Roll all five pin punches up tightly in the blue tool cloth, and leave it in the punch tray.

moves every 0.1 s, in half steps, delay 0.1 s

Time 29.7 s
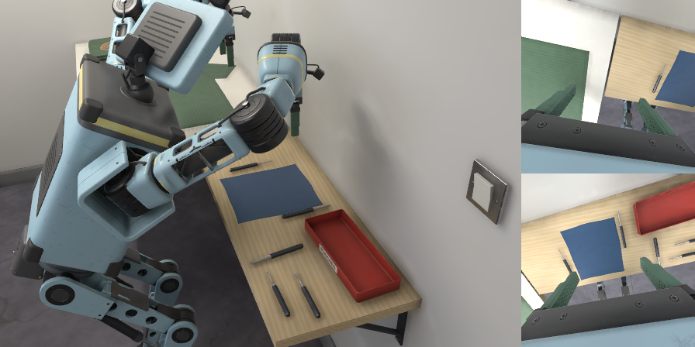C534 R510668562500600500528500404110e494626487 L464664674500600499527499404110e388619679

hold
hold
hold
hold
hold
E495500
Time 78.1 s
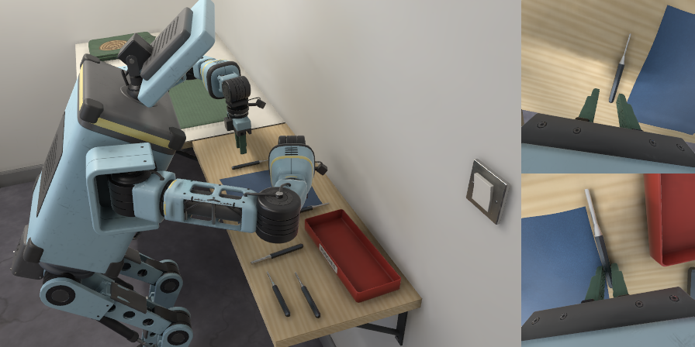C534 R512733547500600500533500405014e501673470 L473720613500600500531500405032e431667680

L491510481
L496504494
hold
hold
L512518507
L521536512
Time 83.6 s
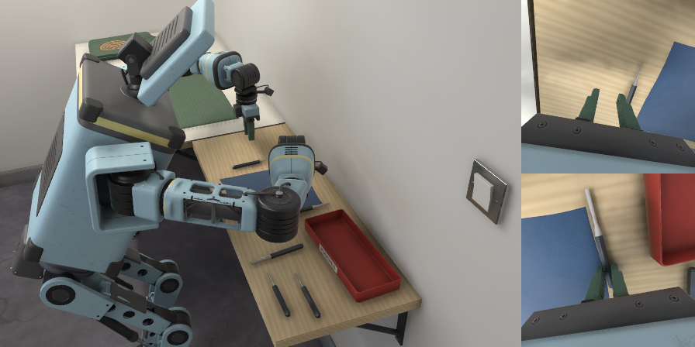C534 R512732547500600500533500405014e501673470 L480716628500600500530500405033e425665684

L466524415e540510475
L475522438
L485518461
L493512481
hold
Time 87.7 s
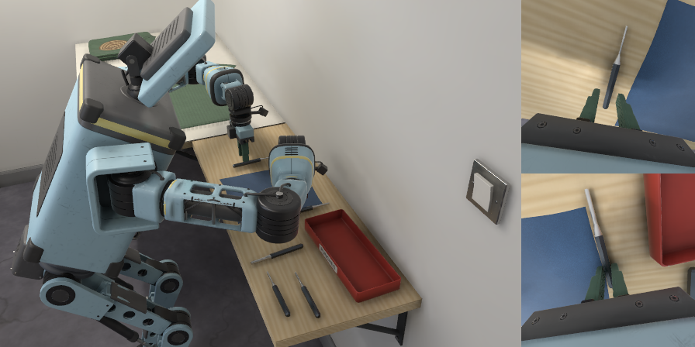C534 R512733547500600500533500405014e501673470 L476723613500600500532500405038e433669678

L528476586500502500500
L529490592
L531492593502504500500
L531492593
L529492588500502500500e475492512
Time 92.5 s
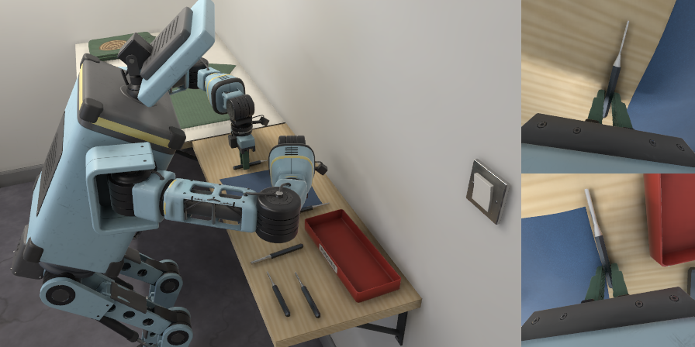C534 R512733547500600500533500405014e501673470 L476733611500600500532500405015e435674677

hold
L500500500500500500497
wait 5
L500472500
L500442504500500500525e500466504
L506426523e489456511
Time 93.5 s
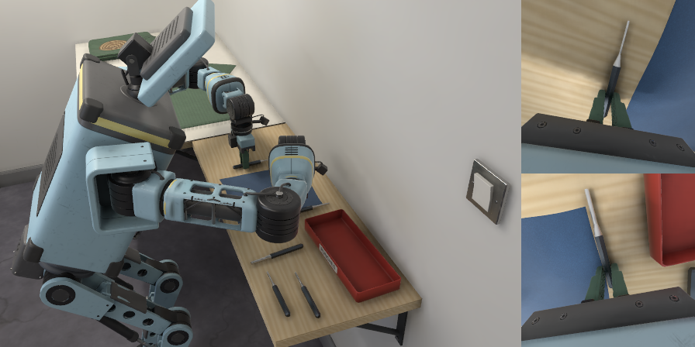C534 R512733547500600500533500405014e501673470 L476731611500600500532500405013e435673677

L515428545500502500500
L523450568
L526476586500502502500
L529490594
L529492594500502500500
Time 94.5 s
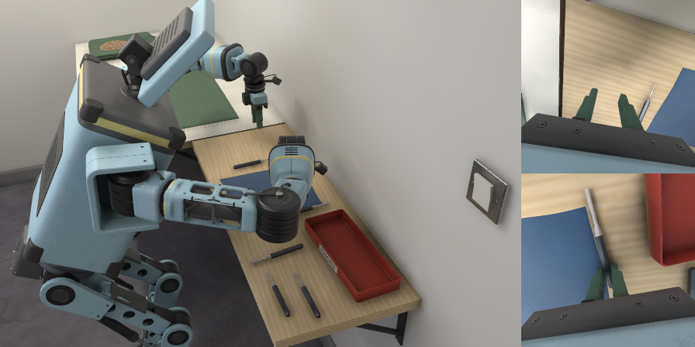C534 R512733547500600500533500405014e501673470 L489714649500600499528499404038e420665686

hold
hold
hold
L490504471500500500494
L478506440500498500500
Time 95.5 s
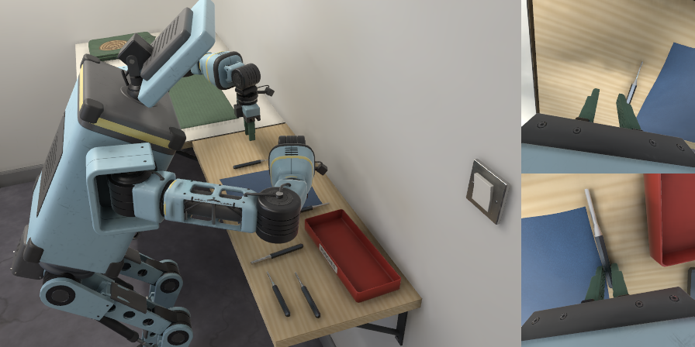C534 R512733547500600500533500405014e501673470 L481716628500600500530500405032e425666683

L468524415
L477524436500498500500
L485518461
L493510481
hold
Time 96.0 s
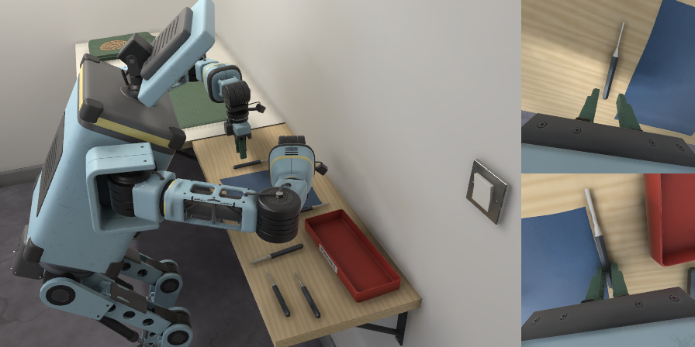C534 R512733547500600500533500405014e501673470 L474722611501600500532500405032e434668678

hold
hold
L508518505
L516536507
L514540507
L508534503
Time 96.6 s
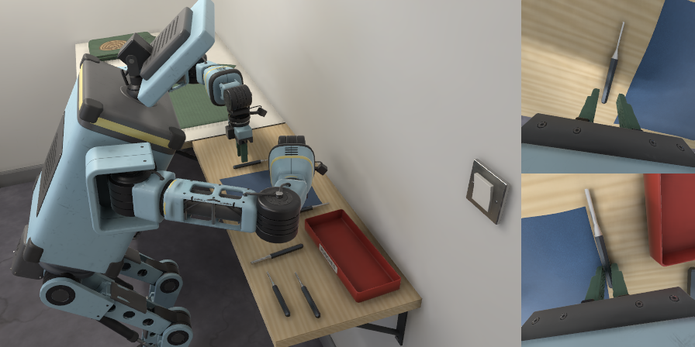C534 R512733547500600500533500405014e501673470 L476726611500600500532500405032e435670677

L504530502
L500526500
L498514500
L500504500
hold
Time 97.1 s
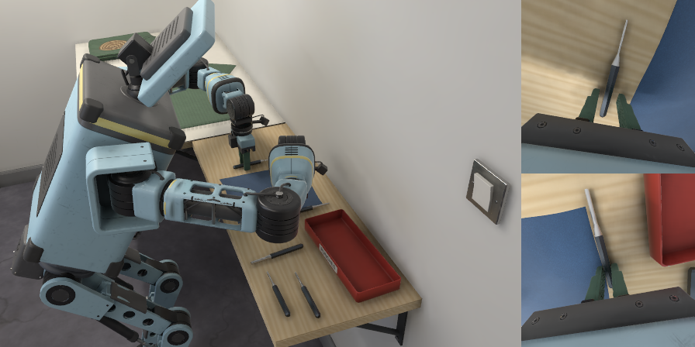C534 R512733547500600500533500405014e501673470 L476733611500600500532500405032e434674677

L500500500500500500497
hold
L500500500500500500497
hold
L500500500500500500497
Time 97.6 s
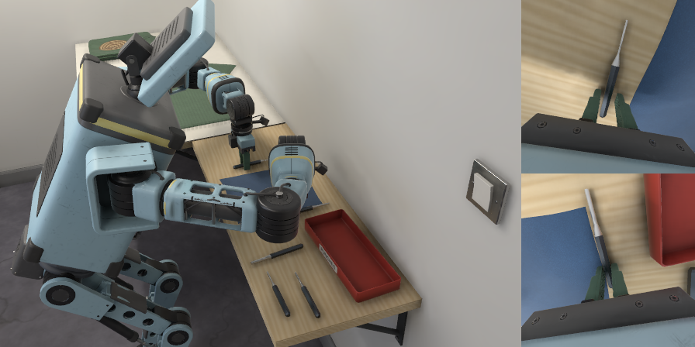C534 R512733547500600500533500405014e501673470 L477733612500600500532500405026e434674677

hold
L500500500500500500497
hold
L500500500500500500497
hold
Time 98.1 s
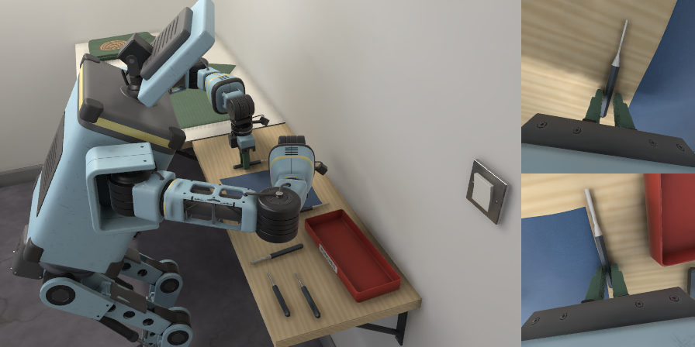C534 R512733547500600500533500405014e501673470 L477733612500600500532500405020e434674677

L500500500500500500497
hold
L500500500500500500497
hold
hold
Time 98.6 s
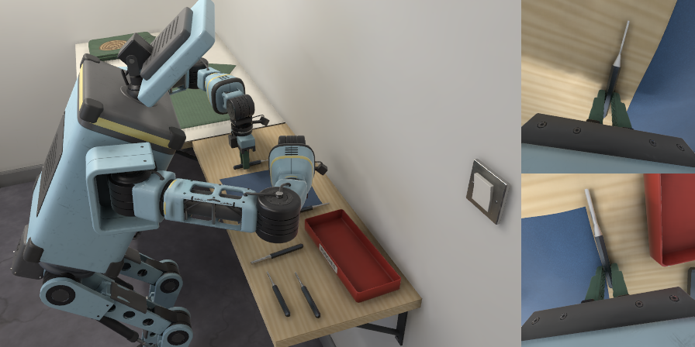C534 R512733547500600500533500405014e501673470 L477733612500600500532500405014e434674677

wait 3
L500470500e502482500
L500442504500500500525e500464504
L506426521
L513430543
L523450568498502500500
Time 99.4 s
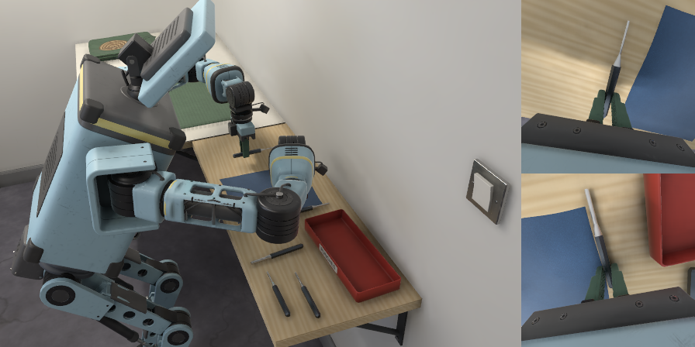C534 R512733547500600500533500405014e501673470 L478721615501600500532500405013e434669678

L528474586
L529488594500502500500
L529490594502504500500
L529492592e475492512
L527494588500502500500e475490512
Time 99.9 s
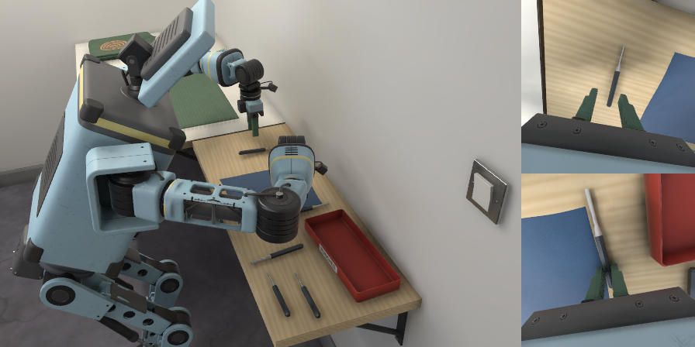C534 R512733547500600500533500405014e501673470 L485715638500600500529500404038e424666684

L521494572500502500500
L514496549
L508498525
hold
L500500500
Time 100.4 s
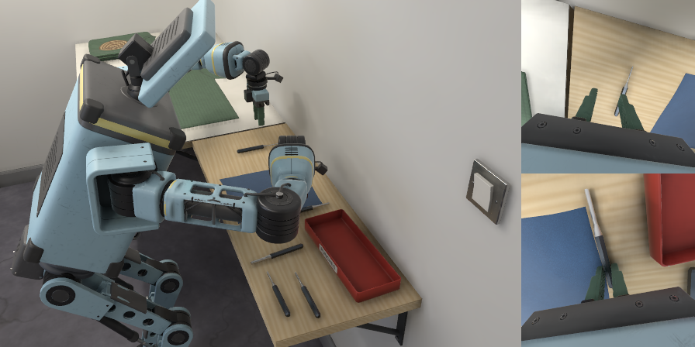C534 R512733547500600500533500405014e501673470 L490714653500600499528499404038e420665686

hold
hold
L490502469500500500494
L479506438
L470508418500498500500
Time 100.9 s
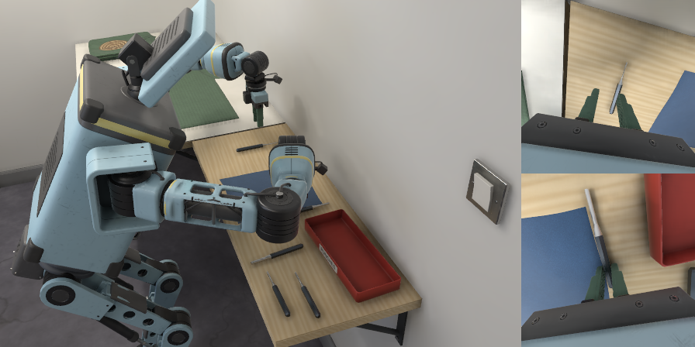C534 R512733547500600500533500405014e501673470 L488714648500600500528500404033e420665686

L467510407500496500500
L465510403500496500500e529500484
L465512403500496500500e536498481
L467520407
L468526415500498502500
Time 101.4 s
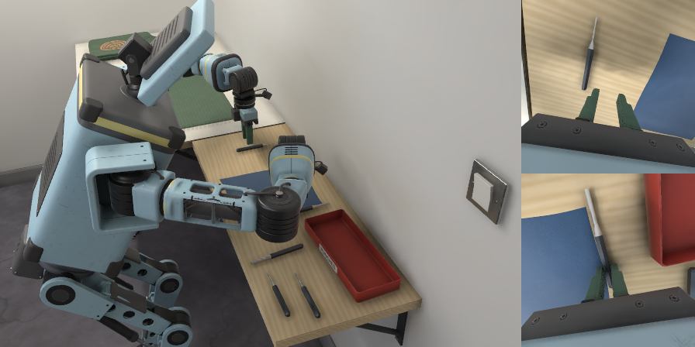C534 R512733547500600500533500405014e501673470 L479717623500600500531500405032e427665682

L477522438
L485518461
L493510483
L498504496
hold
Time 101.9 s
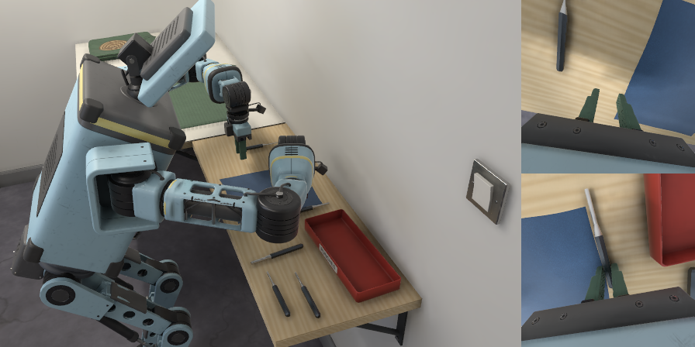C534 R512733547500600500533500405014e501673470 L474722611500600500532500405032e434668677

hold
L492500469500504500500
L485500439500508500500
L483498433500508500500
L486498447500506500500e534494470
L492500471498504500500
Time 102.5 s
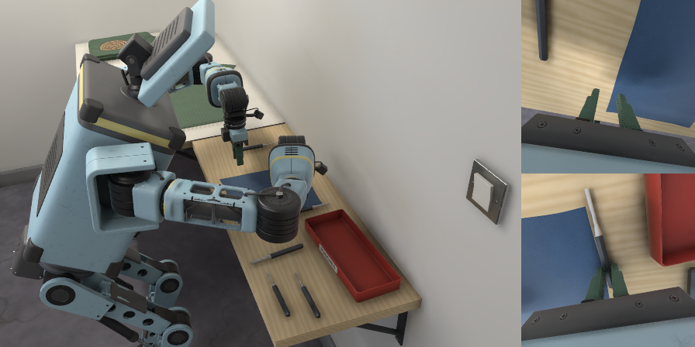C534 R512733547500600500533500405014e501673470 L471722601500600500528500404032e441669672

L497500490
hold
hold
L488518495
L479536488
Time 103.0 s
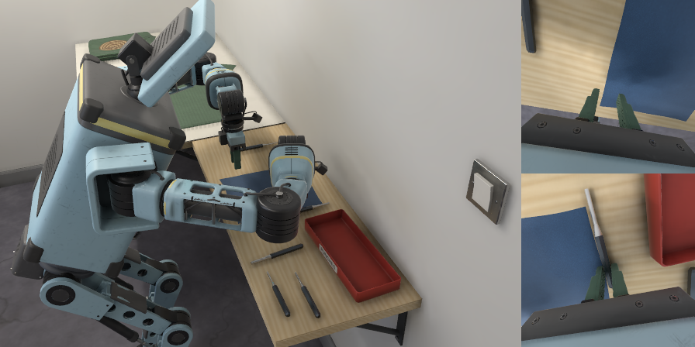C534 R512733547500600500533500405014e501673470 L470722597500600499526500404032e443668670

L481540489
L490534493
L494530498
L498526500
L500516500
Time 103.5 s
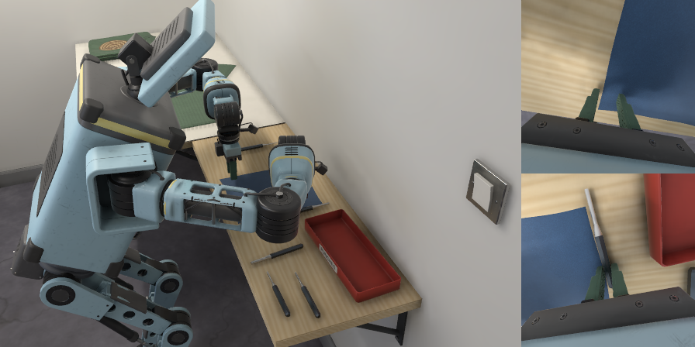C534 R512733547500600500533500405014e501673470 L467731595500600499526499404032e444674669

hold
L500500500
L500500500502502500497
hold
L500500500500500500500
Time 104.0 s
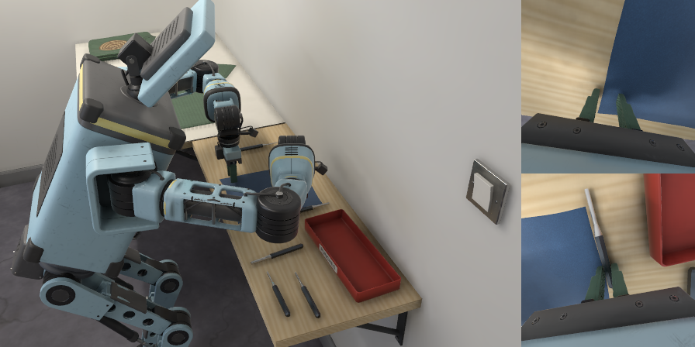C534 R512733547500600500533500405014e501673470 L467733595500600500525500403029e444675669

L500500500500498500497
hold
L500500500500500500497
hold
L498500500500500500497
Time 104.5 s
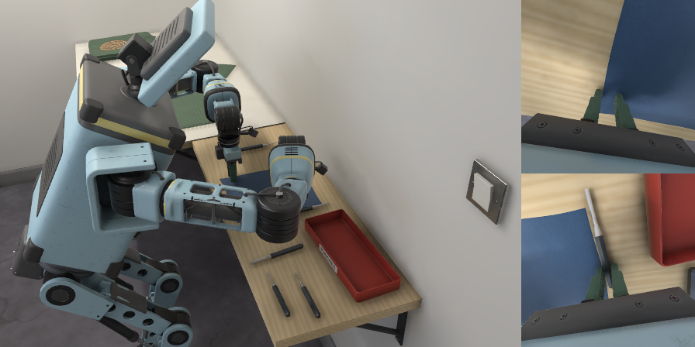C534 R512733547500600500533500405014e501673470 L467733595500600500526500403024e444675669

hold
L500500500500500500497
hold
L500500500500500500497
hold
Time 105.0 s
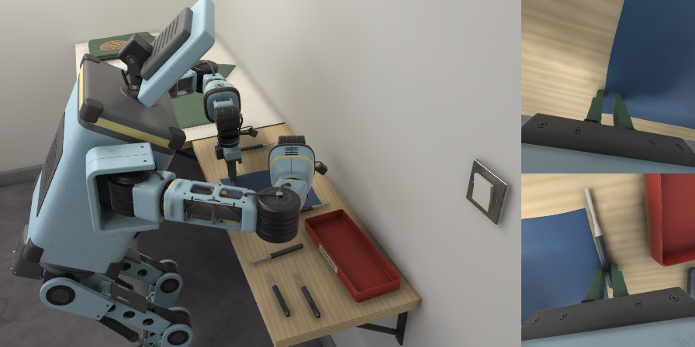C534 R512733547500600500533500405014e501673470 L466733595500600500526500403015e444675669

L500500500500500500497
hold
L500500500500500500497
hold
L500500500500500500497
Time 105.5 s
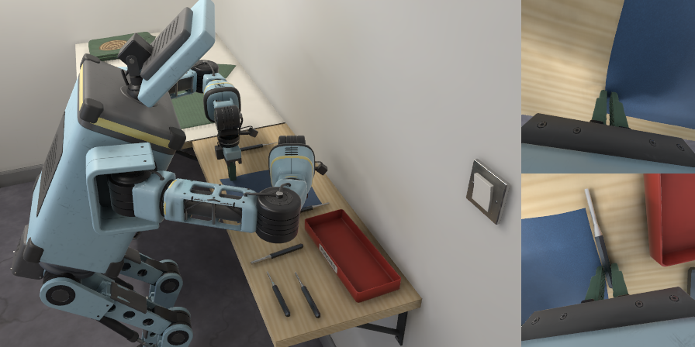C534 R512733547500600500533500405014e501673470 L466733595500600500526500403007e444675669

hold
hold
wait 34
R500470500 L500470500
R500440504500504500500 L502440506500500500532e500462504
R497434514500514500500 L506428529e482452521
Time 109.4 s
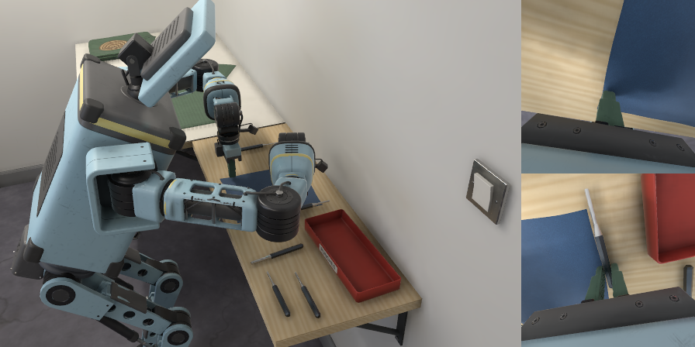C534 R513728547500600500532500405014e501672470 L467729595500600500526500403000e444674669

R494444524500524500500 L510434555
R496460530500532500500 L516458579498498500500
R496478532500536500500 L521486596500496500500
R496490530500536500500 L522500602
R494494530500534500500 L520504602500498500500
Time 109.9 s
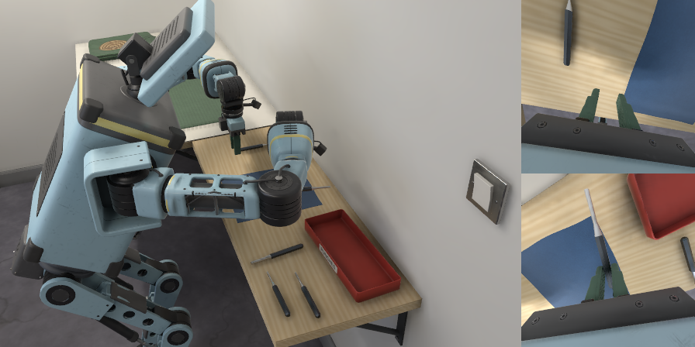C534 R511717554499600500506500400014e502666476 L471717614500600500528500404032e432666679

R494498530500534500500 L521510598500498500500
R494500532500536498500e502494528 L519518588e452500524
R496500532500536498500e502492528 L513520563502498500500
R496500530500534500500e502496530 L507516539
R496500530500534500500 L505510518
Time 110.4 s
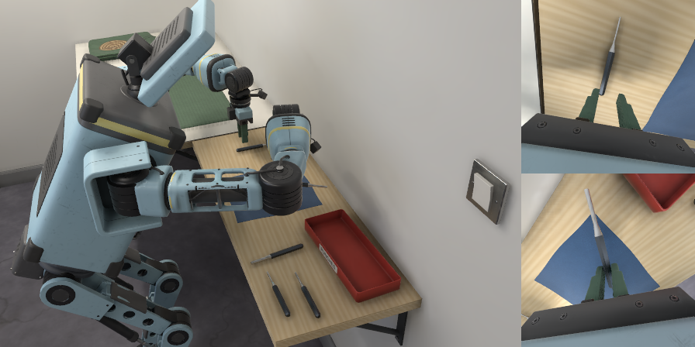C534 R510717562500600499473499404014e503666484 L476721636500600500529500404032e417667687

R494500530500534500500
R496498530502536500500
R494500530502536500500
R494500532500534498500
R494498532500534498500
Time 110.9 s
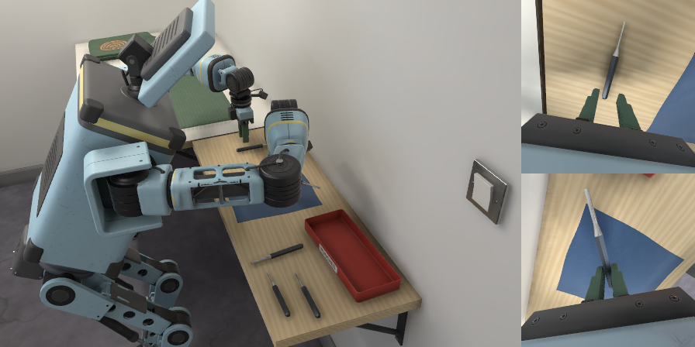C534 R508717570499600500442500418014e503666492 L476722637500600500529500404032e416668687

R494498532500536500500
R496500530500536500500e496494528
R496502530500534500500e496494530
R494500532500534500500e496496532
R493504534500534500500
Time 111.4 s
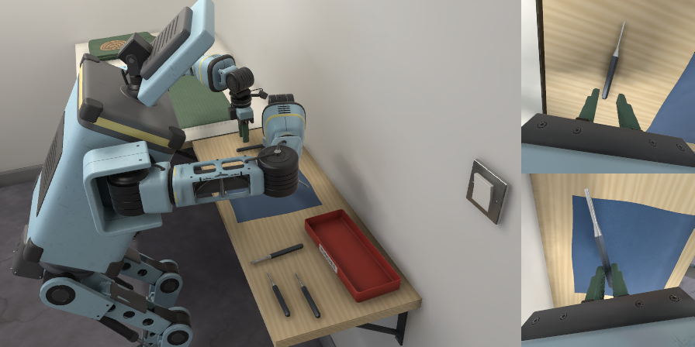C534 R507717579500600500418499442014e503665501 L476722637500600500529500404032e417667687

R493506540500534498500
R493514546500534500500
R490522551500532500500
R490530547500522500500
R493530536
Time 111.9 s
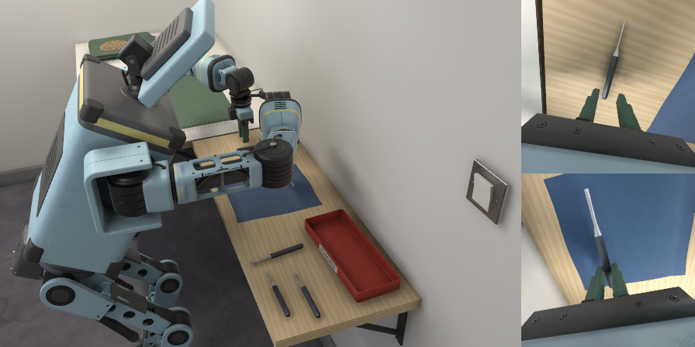C534 R504721591499600499405499470014e500667513 L476722637500600500529500404032e417668687

R497518518502502498500
R500504506
R500500500500500500500
hold
hold
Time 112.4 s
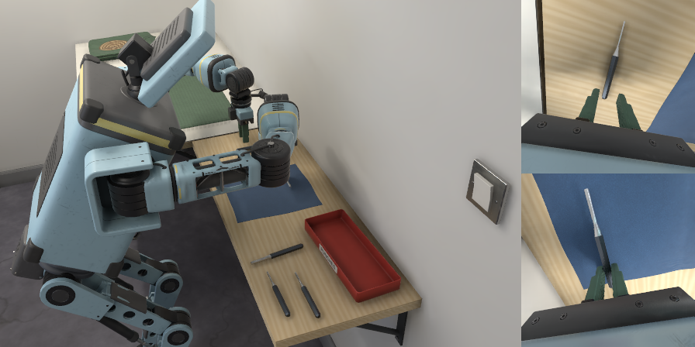C534 R504724595500600500404500472014e498670517 L476722637500600500529500404032e417668687

R500514500 L510518507500502500500
R500526498 L519536511500504500500
R500528498 L516540507
R500520500 L510534505
R498518500e500500504 L504530502
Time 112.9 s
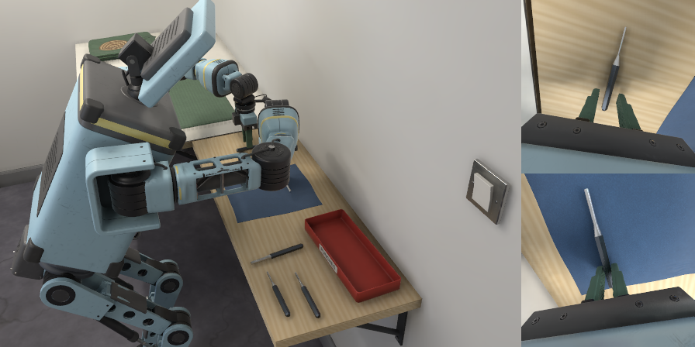C534 R504729594500600500404500472014e498672517 L479729639499600500528500404032e418670687

R500518500e500500504 L500526500
Re500502502 L498516500
hold
hold
R498500498500500500504 L500498500500500500497
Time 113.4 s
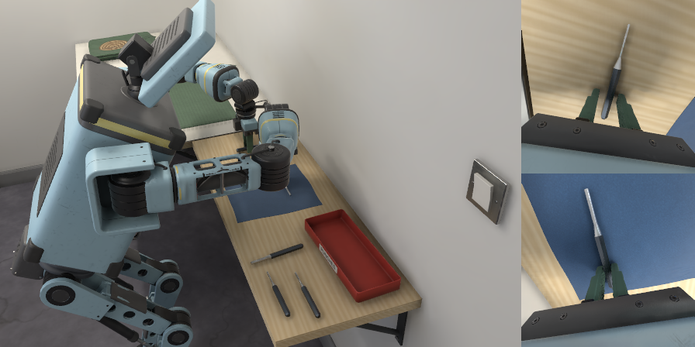C534 R504732594500600500404500472014e498673517 L479733639500600500528500404032e418672687

hold
R500500500 L502500500500500500497
hold
L500500500500500500497
hold
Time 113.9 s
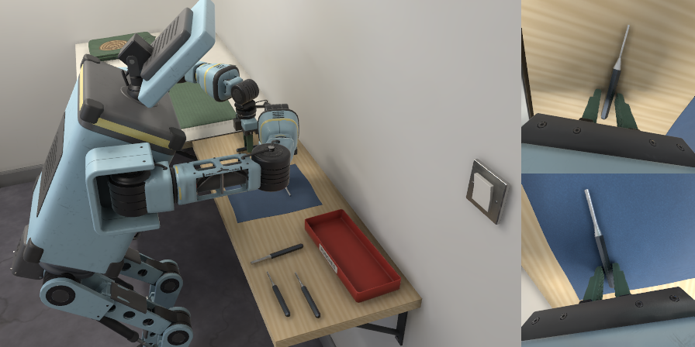C534 R504732594500600500404500472018e498673517 L479733639500600500528500404023e418672687

L500500500500500500497
L500500500
L500500500500500500497
hold
L500500500500500500497
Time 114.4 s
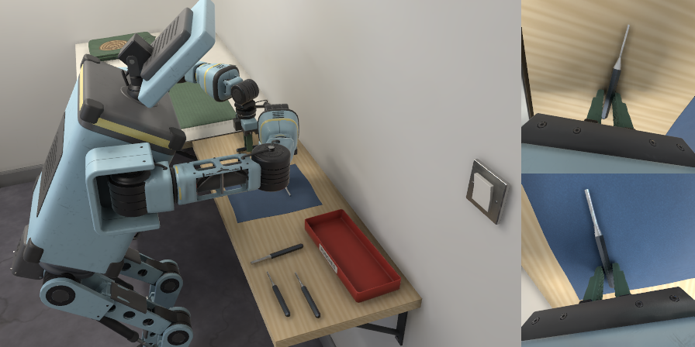C534 R504732594500600500404500472018e498673517 L479733639500600500528500404017e418672687

hold
L500500500500500500497
hold
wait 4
R500470500 L500468498500502500500
R500442496500498500515 L500438496500504500500
